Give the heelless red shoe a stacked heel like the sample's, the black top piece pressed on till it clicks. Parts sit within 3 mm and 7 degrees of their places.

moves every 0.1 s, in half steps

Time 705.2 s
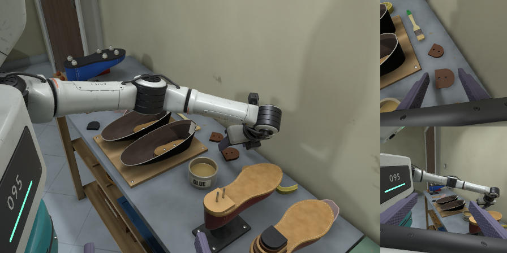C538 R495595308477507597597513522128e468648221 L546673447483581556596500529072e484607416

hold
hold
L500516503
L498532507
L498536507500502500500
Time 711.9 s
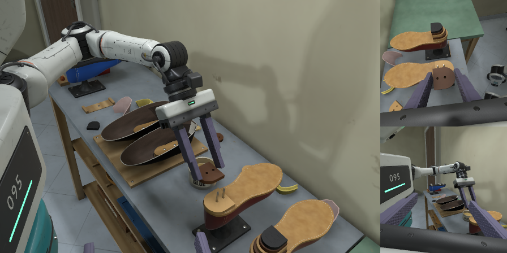C538 R495595308477507597597513522128e468648221 L521632375535581452420500440054e438590451

L522508470
L525508467
L522508470
L516506478
L509508488
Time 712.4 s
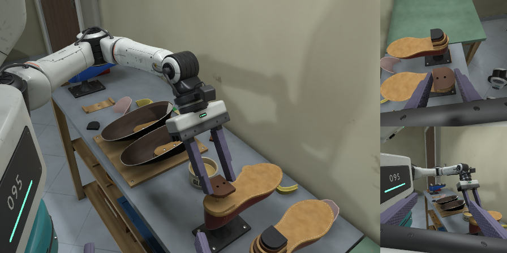C538 R495595308477507597597513522128e468648221 L527634367535581452420499440054e448592448

L503510498
L500510500
L498510501
L498514501
L498518501501500502500
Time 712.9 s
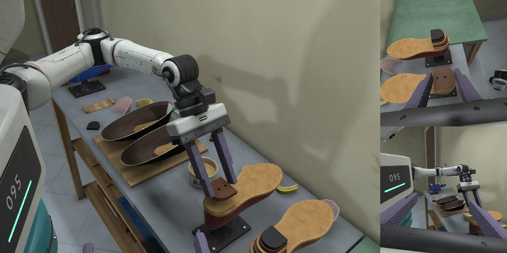C538 R494595308477507597597513522128e468648221 L528635367536580452420500440054e447593448

L498520501
hold
hold
L498508501
L498502501
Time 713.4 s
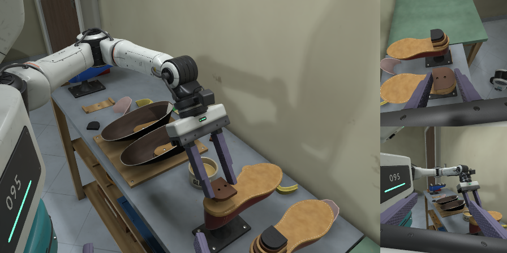C538 R494595308477507597597513522128e468648221 L528636367536580452420501440054e447593448

L500500500
L502502499
L502506499
L502512499
L502512499
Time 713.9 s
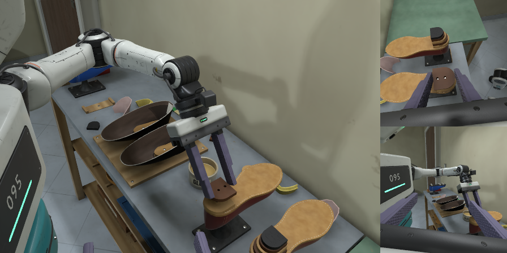C538 R494595308477507597597513522128e468648221 L527637367535581453420500440054e448593448

L502506496
hold
L502500496
L502502496
L502514496
L500528497
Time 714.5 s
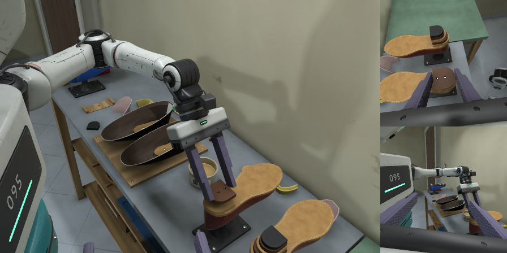C538 R495595308477507597597513522128e468648221 L527638367535581453420500440054e448594448

L500532497
L502528499
L502516499
hold
hold
L502506499500500500512
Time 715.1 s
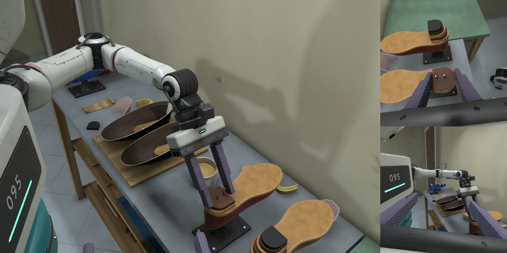C538 R494595308477507597597513522128e468648221 L527644367536581453420500440054e447595448

hold
hold
hold
L498496501500500500500
L494480505
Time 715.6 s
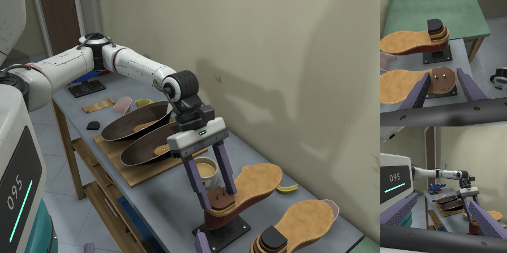C538 R495595308477507597597513522128e468648221 L527645367535581453420500440066e447595448

L491460512
L486440524501502502500e483472508
L484426541502504503500
L491434563505510503500
L503454582507516505500
